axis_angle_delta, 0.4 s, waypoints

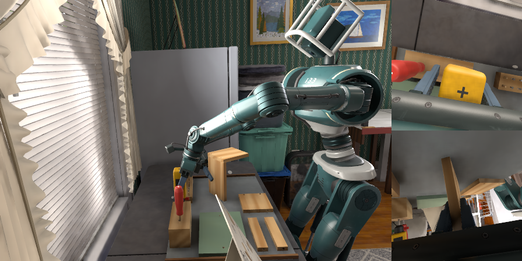R 485 -93 835, -41 70 -59, -86 -51 0, 15. L 624 156 910, 38 -1 -92, -4 -100 0, 65. Base. Camera 555 1122 1351, 0 -97 -23, -100 1 -4

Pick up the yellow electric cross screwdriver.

right position: 0.0 0.0 -0.1; rotation: -0.05 1.00 -0.08 0.2; gripper: 0.0
left position: 0.0 0.0 -0.1; gripper: 0.7
base: 0.0 0.0 0.0
